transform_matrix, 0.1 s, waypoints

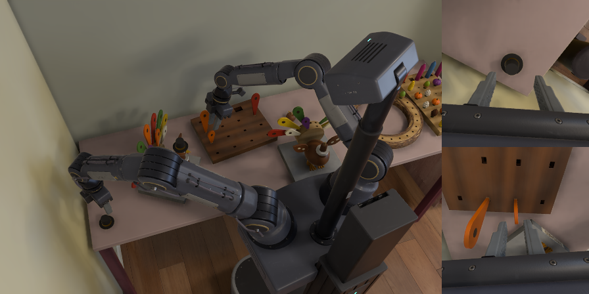R 528 139 129, -3 25 -97, -99 -14 -1, 24. L 367 618 121, 0 -2 -100, -94 -33 1, 56. Base. Camera -413 538 1318, 55 -25 -79, -42 -91 0
right matrix: 0.138 -0.990 -0.031 0.528 -0.957 -0.142 0.254 0.139 -0.256 -0.005 -0.967 0.129; gripper: 0.024
left matrix: 0.330 -0.944 -0.002 0.367 -0.944 -0.330 -0.017 0.618 0.016 0.008 -1.000 0.121; gripper: 0.056
base: 0.000 0.000 0.000

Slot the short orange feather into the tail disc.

right matrix: 0.132 -0.991 -0.030 0.528 -0.958 -0.135 0.251 0.139 -0.253 -0.004 -0.967 0.129
left matrix: 0.346 -0.938 -0.002 0.367 -0.938 -0.346 -0.001 0.636 0.001 0.002 -1.000 0.077
